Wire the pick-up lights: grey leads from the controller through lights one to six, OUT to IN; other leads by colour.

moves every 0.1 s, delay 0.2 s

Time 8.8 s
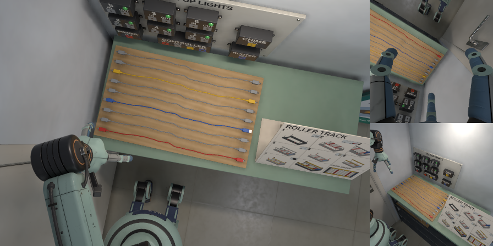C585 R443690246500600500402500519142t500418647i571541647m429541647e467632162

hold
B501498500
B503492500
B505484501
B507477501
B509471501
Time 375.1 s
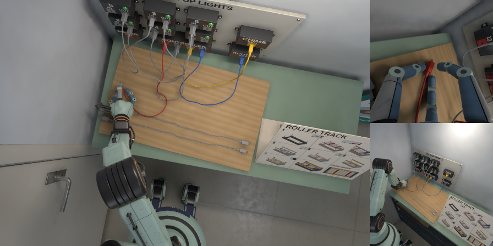C585 R439782308489552585586462534027t500478647i519511647m483511646e464668229

hold
hold
hold
Rt500499501m488499503
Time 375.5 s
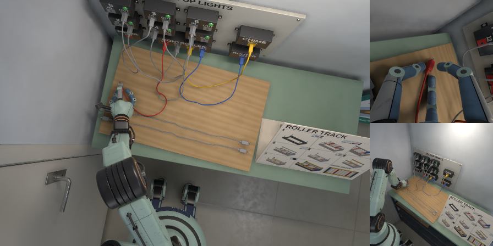C585 R439782308489552585586462534027t500478647i519511647m482512647e464668229

hold
Rt500499500m488499502
Rm488498502
hold
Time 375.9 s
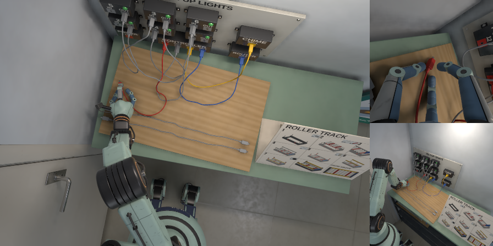C585 R439782308489552585586462534027t500478647i519511647m482512647e464668229

hold
Rt500499500
Rt500501500m488497502
hold
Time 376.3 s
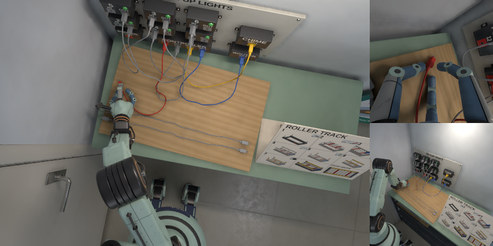C585 R439782308489552585586462534027t500478647i519511647m482512647e464668229

hold
hold
hold
Rm487496503
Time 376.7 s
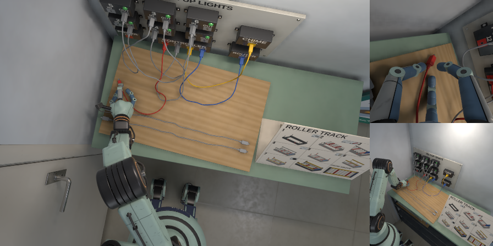C585 R439782308490552585586462534026t500479647i519511647m482512646e464668229

hold
hold
hold
Rm487495502
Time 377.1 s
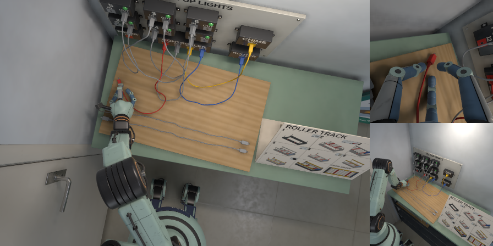C585 R439782308490552585586462534026t500479647i519511647m482512647e464668229

hold
hold
hold
Rm487495502
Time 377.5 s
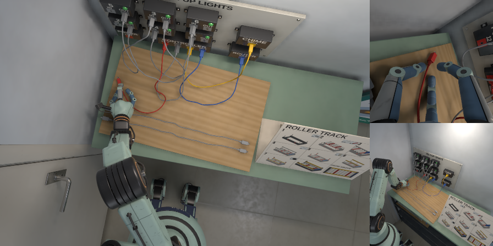C585 R439782308490552585586462534026t500479647i519511647m482511647e464668229

hold
hold
hold
hold
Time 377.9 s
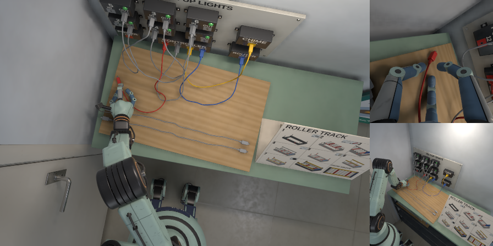C585 R439782308490552585586462534026t500479647i519511647m482511647e464668229

hold
Rm486495502
hold
hold
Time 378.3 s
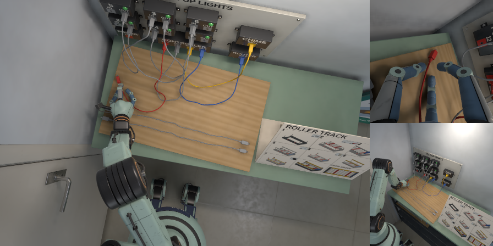C585 R439782308490552585586462534026t500479647i519511647m482511647e464668229

Rm486495502
hold
hold
Rm486495502
